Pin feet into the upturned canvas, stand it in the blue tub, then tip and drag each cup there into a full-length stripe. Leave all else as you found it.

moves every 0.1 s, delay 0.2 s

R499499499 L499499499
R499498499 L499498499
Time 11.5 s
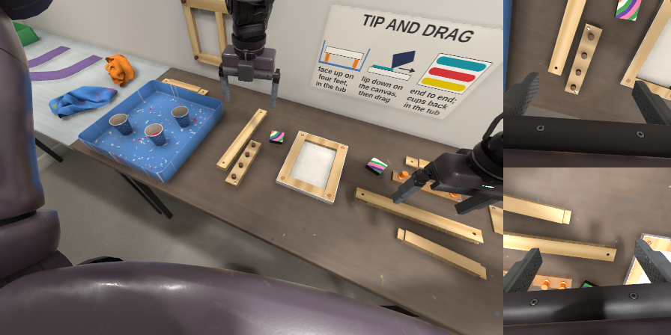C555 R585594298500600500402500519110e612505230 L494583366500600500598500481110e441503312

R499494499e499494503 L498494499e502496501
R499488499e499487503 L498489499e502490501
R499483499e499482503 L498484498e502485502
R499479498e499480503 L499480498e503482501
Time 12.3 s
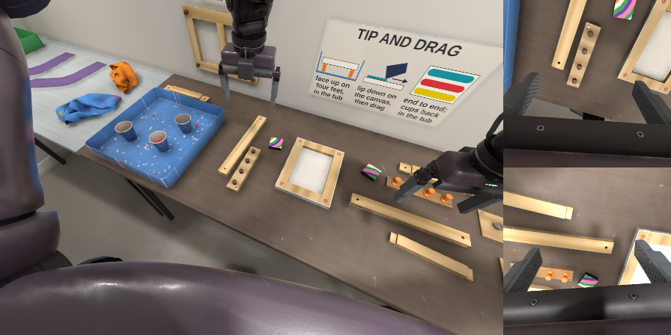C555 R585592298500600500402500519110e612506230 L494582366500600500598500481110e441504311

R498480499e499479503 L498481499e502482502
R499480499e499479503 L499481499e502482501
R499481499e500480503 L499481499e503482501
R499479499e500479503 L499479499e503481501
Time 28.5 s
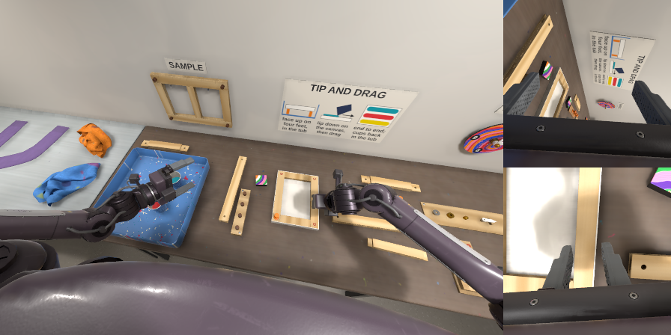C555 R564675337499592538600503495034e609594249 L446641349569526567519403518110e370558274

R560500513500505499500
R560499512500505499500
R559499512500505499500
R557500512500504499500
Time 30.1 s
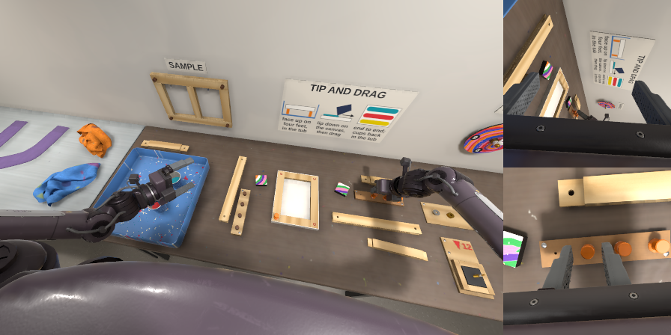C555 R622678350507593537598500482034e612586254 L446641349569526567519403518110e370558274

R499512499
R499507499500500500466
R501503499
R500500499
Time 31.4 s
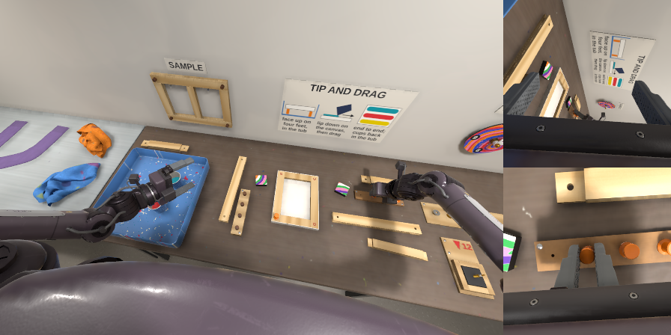C555 R622683350507593537598500482017e611588255 L446641349569526567519403518110e370558274

R463487480500496500500
R453495475500495500500
R450498473500494501500e503503482
R449499472500493501500
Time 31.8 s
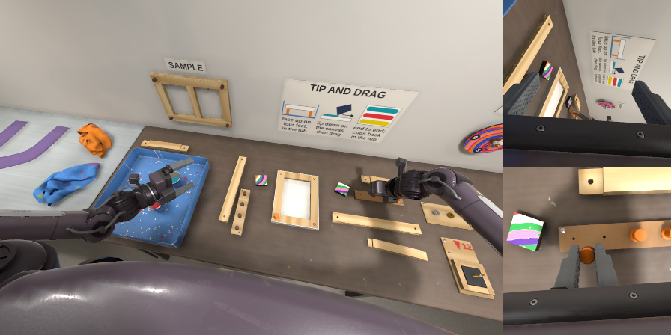C555 R612674345506593537599500485017e615584248 L446641349569526567519403518110e370558274

R448499473500494500500
R449499473500494500500
R449499473500494500500
R449499473500494500500
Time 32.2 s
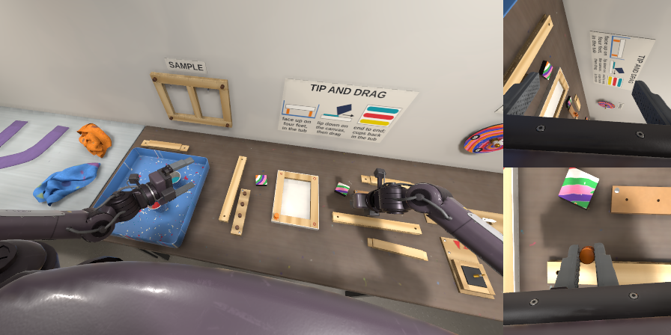C555 R590673334502593538600500494017e617585241 L446640349569526567519403518110e370558274

R450500473500494501500
R456504476500495501500
R463508479500496500500
R474510486500498500500
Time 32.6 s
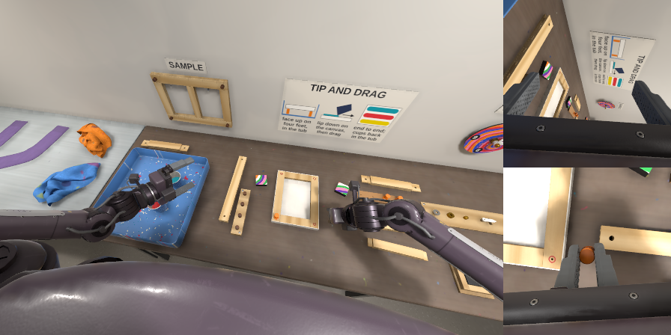C555 R568672322499593538600500503017e616587238 L446640349569526567519403518110e370558274

R485510491
R494506495
hold
R501500499
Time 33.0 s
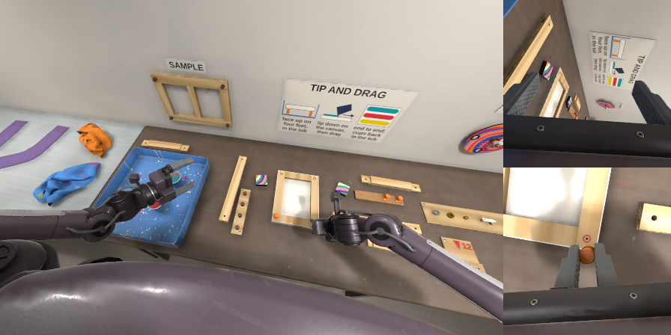C555 R556677316497593537600500507017e613592238 L446640349569526567519403518110e370558274

hold
R501500501
R502501509501500502500
R502503516501500504500
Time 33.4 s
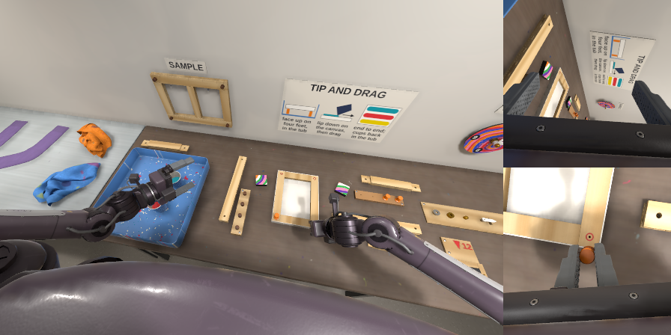C555 R555677316497593537600500507017e613592238 L446640349569526567519403518110e370558274

R501507512501500503500
R501510504
R501507499
hold
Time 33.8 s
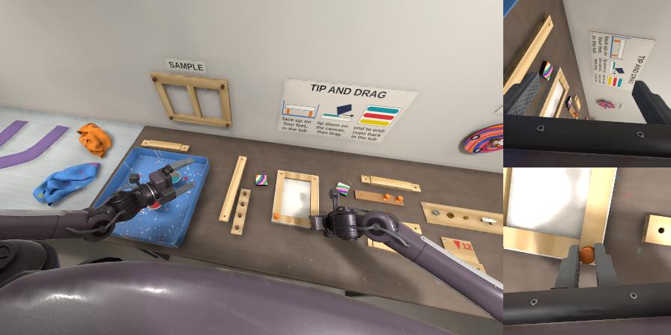C555 R556680321494592538600504507017e612593239 L446641349569526567519403518110e370558274

hold
hold
R500502499
R500505499
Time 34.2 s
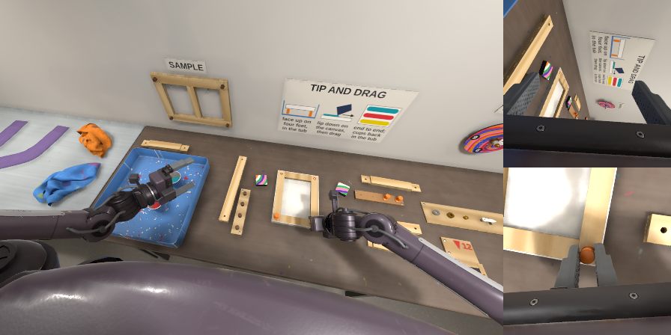C555 R556681321494592539600504507017e612593240 L446640349569526567519403518110e370558274

R500507499
R500509499
R500512499
R500514499
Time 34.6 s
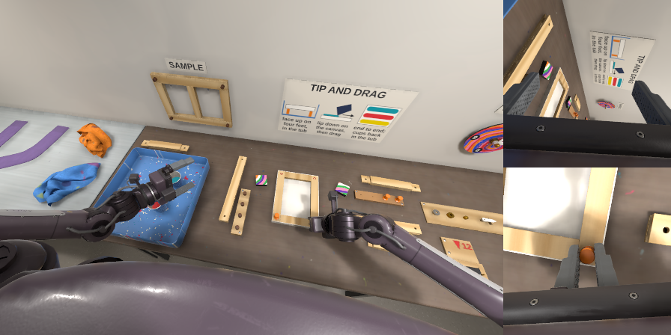C555 R556682321494592539600503507017e611594240 L446640349569526567519403518110e370558275

R501514498
hold
hold
hold
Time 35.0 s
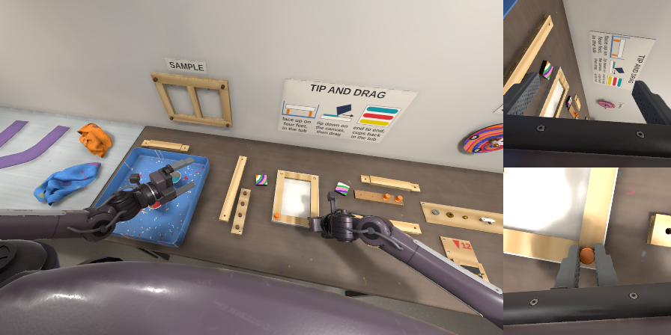C555 R556684322494591540600504507017e611595241 L446641350569526567519403518110e370558276

R500505498
R500501498498500500517
R500500499
R500499499
hold
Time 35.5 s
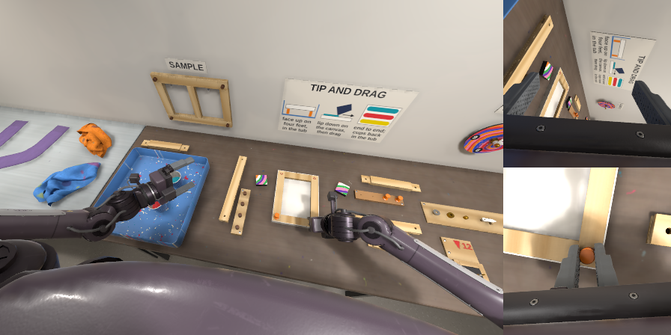C555 R556684321494592539600504507017e611595240 L446641350569526567519403518110e370558275

hold
hold
R501498499
R501490499
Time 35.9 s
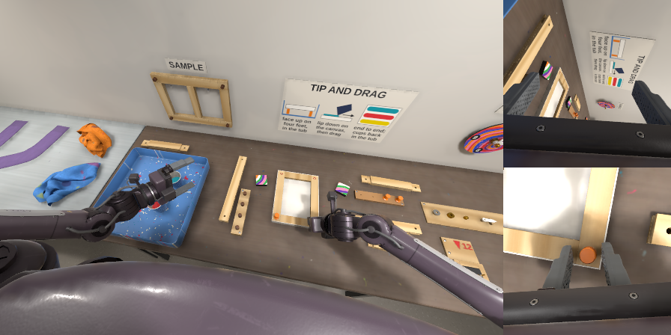C555 R555684321494592538600504507034e611595240 L446640349569526567519403518110e370558274

R503481500
R514479504500501500500
R530483509500503500500
R546491514500505500500
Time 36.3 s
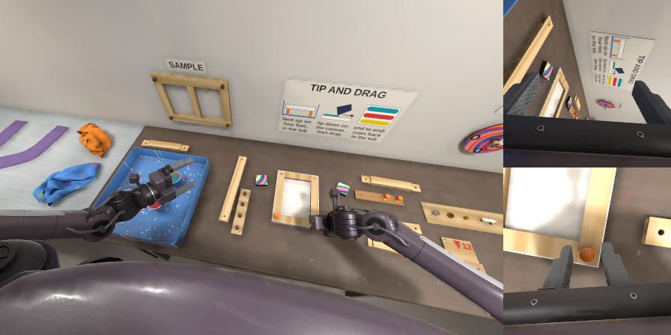C555 R556678322494592539600504507034e612593240 L446640349569526567519403518110e370558274

R557497518500506499500
R561499520499506499500
R561499520499506499500
R561500519500506499500
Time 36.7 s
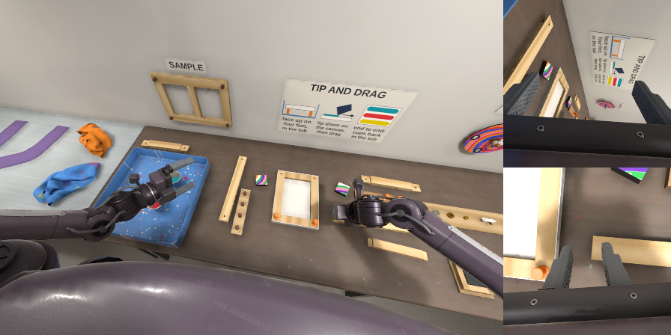C555 R577675329498592538600503499034e616587239 L446640349569526567519403518110e370558274

R560500519500506499500
R560499520500506499500
R560499520500507499500
R559500519500506499500
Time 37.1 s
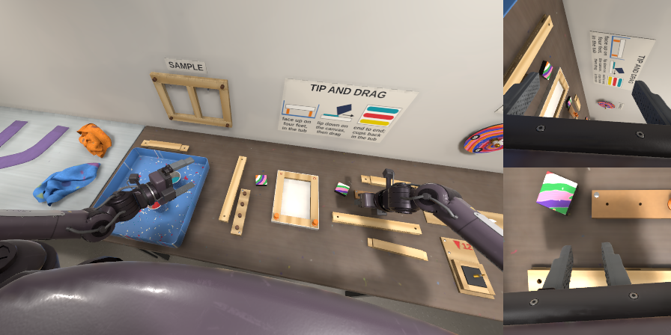C555 R604675338502593538599502490034e617584241 L446640349569526567519403518110e370558274

R553502517500505499500
R541504513
R527506508
R513504503
